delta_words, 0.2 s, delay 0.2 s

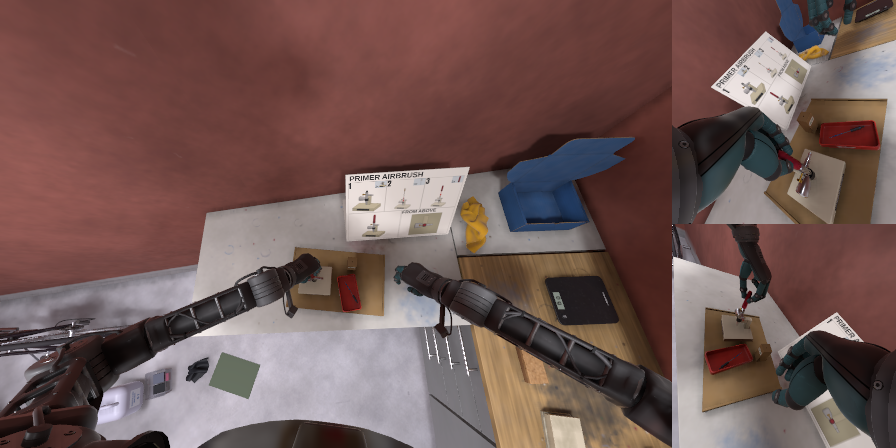R 205 743 99, -1 100 0, -69 -1 73, 22, tips 15 29 125, 24 65 126, 6 65 125, -10 41 66. L -81 799 138, 2 100 0, -69 1 -72, 6, tips 14 -37 124, 23 -58 125, 6 -57 125, -11 -43 56. Base. Head 6 69. Camera 970, 0 93 36, 100 0 0

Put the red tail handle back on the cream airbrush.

R right 3 up 1 near 2 tipaway 0 open 1t500500500i500500500m500501500r500500500 L left 2 down 3 ccw 19 close 6t500488496i499507497m499506497r500500500 B500500500
